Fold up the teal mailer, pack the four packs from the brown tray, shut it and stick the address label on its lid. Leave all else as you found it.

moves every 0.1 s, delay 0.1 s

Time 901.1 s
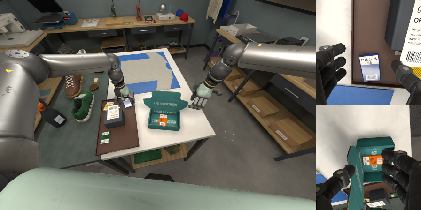C552 R551619353474597503491501400042t500469645i523529647m500529647r477529647e614528294 L441645376503600500403503474073t500547645i523456647m500456647r477456647e403543319 E506552

L479503544501490500500e543512515
L484512534501492500500
L490523522501495500500
L495528510501497500500
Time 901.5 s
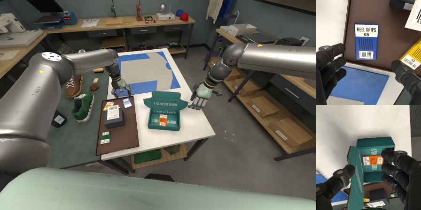C552 R551620352474597503491501400042t500469645i523529647m500529647r477529647e614529293 L432648394503600500408503461073t500547645i523456647m500456647r477456647e418549324 E506552

L498527502
L499517499
hold
L500500497
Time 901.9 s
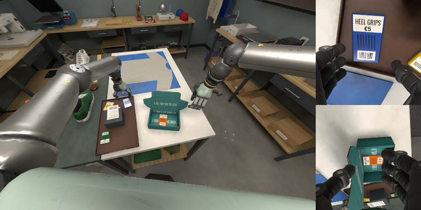C552 R551619352474597503491501400042t500469645i523529647m500529647r477529647e614528293 L431659397503600500409503459073t500547645i523456647m500456647r477456647e426558326 E506552

hold
hold
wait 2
L500499495
hold
